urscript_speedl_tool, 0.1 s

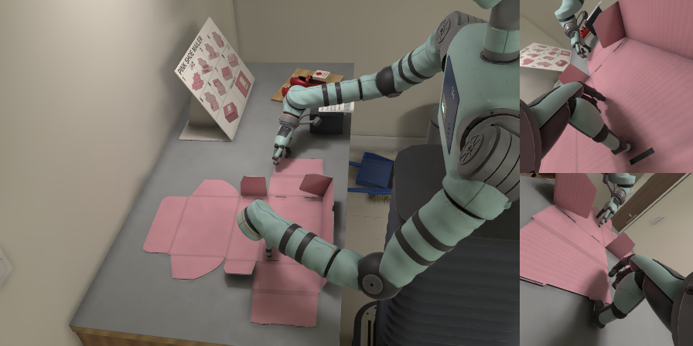R -9 932 1149, -13 97 -20, -50 -24 -83, 32, tips 11 9 91, 13 69 92, 6 37 62. L -54 925 827, -1 100 1, -4 1 -100, 57, tips 14 9 102, 12 -84 105, 5 -37 63. Base. Camera 937, -5 64 76, 100 8 0

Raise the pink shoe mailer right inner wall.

speedl(in_tool([0.000, 0.015, -0.030, 0.00, 0.00, 0.00]), a=5) # right
rq_move(159) # right
set_thumb([0.000, 0.000, 0.000]) # right
set_index([0.000, 0.000, 0.000]) # right
set_middle([0.000, 0.000, 0.000]) # right
speedl(in_tool([0.000, 0.000, 0.000, 0.00, 0.00, 0.00]), a=5) # left
rq_move(124) # left
set_thumb([0.000, 0.000, 0.000]) # left
set_index([0.000, 0.000, 0.000]) # left
set_middle([0.000, 0.000, 0.000]) # left
set_base([0.000, 0.000, 0.00])
